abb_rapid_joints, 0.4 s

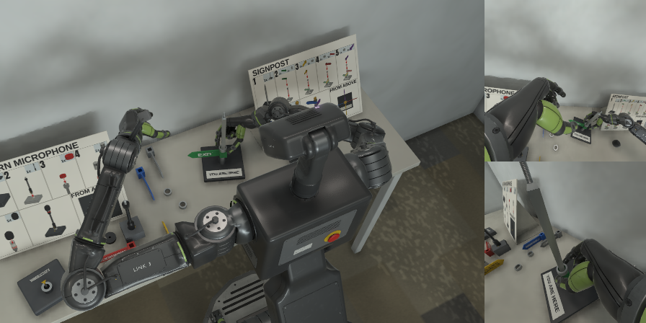R joints 40 35 -55 96 -97 45 -160, 454 -5 100, -35 62 -70, 87 50 1, 17, tips 16 25 124, 15 70 126, 7 44 66, -10 42 60, -22 41 54. L joints 90 94 -53 133 104 -59 77, 368 235 450, 17 -75 -64, -97 -22 1, 40, tips 15 -10 125, 15 -86 126, 6 -43 75, -10 -40 66, -22 -39 59. Torso joints 458. Base. Camera -487 474 1590, 48 -28 -83, -44 -90 5
T_ROB_R: MoveAbsJ [39.9,35.4,-54.8,95.7,-96.9,45.1,-160.4], vmax, fine, tool0;
T_ROB_R: g_MoveTo 17.2;
T_ROB_R: Set_thumb [16.3,24.8,124.3];
T_ROB_R: Set_index [15.3,69.9,125.7];
T_ROB_R: Set_middle [6.7,44.1,66.4];
T_ROB_R: Set_ring [-9.8,41.6,59.9];
T_ROB_R: Set_little [-22.0,40.6,54.3];
T_ROB_L: MoveAbsJ [89.7,93.7,-52.8,132.7,104.2,-58.5,76.9], vmax, fine, tool0;
T_ROB_L: g_MoveTo 39.9;
T_ROB_L: Set_thumb [14.9,-9.8,124.8];
T_ROB_L: Set_index [15.1,-86.3,125.6];
T_ROB_L: Set_middle [6.1,-43.3,74.6];
T_ROB_L: Set_ring [-9.7,-40.4,65.8];
T_ROB_L: Set_little [-21.6,-38.7,59.5];
Set_torso [458.1];
Set_base [0.0,0.0,0.0];

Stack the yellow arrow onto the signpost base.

T_ROB_R: MoveAbsJ [42.7,37.8,-52.5,95.5,-92.2,48.7,-162.0], vmax, fine, tool0;
T_ROB_R: g_MoveTo 27.0;
T_ROB_R: Set_thumb [15.8,17.7,124.3];
T_ROB_R: Set_index [15.3,76.5,125.7];
T_ROB_R: Set_middle [5.8,43.7,73.7];
T_ROB_R: Set_ring [-9.8,41.6,62.8];
T_ROB_R: Set_little [-20.9,39.0,58.0];
T_ROB_L: MoveAbsJ [84.3,98.4,-64.8,126.5,128.5,-51.1,33.7], vmax, fine, tool0;
T_ROB_L: g_MoveTo 29.5;
T_ROB_L: Set_thumb [14.9,-15.9,124.8];
T_ROB_L: Set_index [15.1,-77.0,125.5];
T_ROB_L: Set_middle [6.0,-43.1,75.3];
T_ROB_L: Set_ring [-9.7,-40.4,65.5];
T_ROB_L: Set_little [-21.3,-38.8,59.0];
Set_base [-0.2,0.0,0.0];
